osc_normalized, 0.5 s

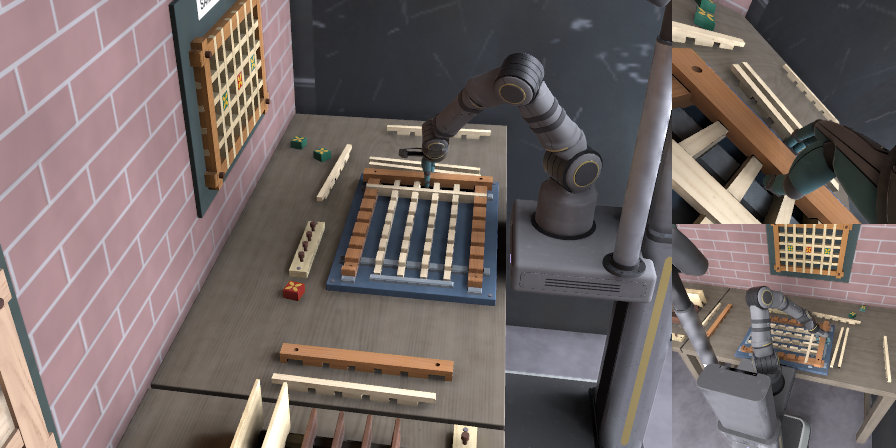R 397 -202 22, 3 0 -100, 2 -100 0, 28, tips 13 19 105, 18 59 105, 4 59 105. Base. Camera 275 1659 1072, 17 -83 -54, -98 -18 -2

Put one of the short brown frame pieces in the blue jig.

[0.002, 0.000, 0.008, 0.000, 0.000, 0.000, -0.03, 0.002, -0.045, 0.001, 0.001, 0.045, 0.001, 0.000, 0.044, -0.002, 0.000, 0.000, 0.000]
